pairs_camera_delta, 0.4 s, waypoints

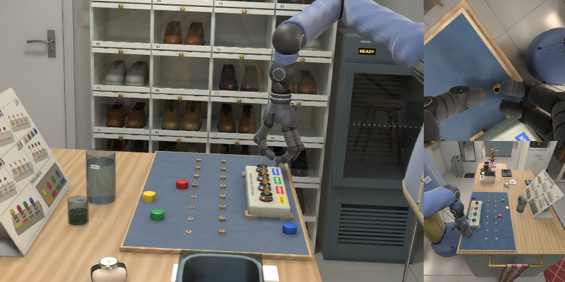R 191 57 1821, -4 96 29, 75 22 -63, 16, tips 0 -20 158, 15 18 160, -15 18 160. Camera 610, 4 -96 -29

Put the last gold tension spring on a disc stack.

position x=-1 y=+24 z=+8 rotation rx=+0.2 ry=+0.0 rz=+0.1 grip=+1 thumb thumb_x=+0 thumb_y=+0 thumb_z=+0 index index_x=+0 index_y=+0 index_z=+0 middle middle_x=+0 middle_y=+0 middle_z=+0
